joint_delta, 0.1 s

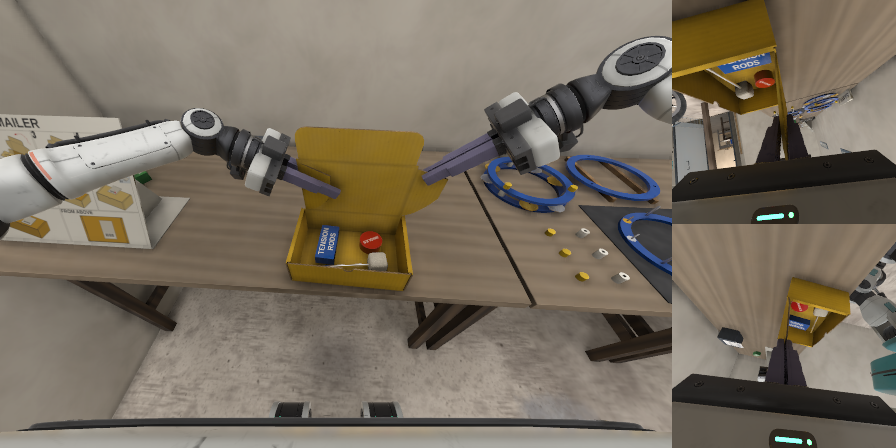R joints 101 63 -95 94 134 -65 114, 501 -181 988, 10 73 -67, -99 5 -9, 2. L joints 83 40 -89 84 143 -52 101, 521 5 940, -3 -88 -47, 99 -10 12, 11. Torso joints 286. Base. Head 0 49. Camera 147 0 1252, 66 0 -75, 0 -100 0

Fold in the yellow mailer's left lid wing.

R492495500492512490493528 L500502500502499507502489 B500500500
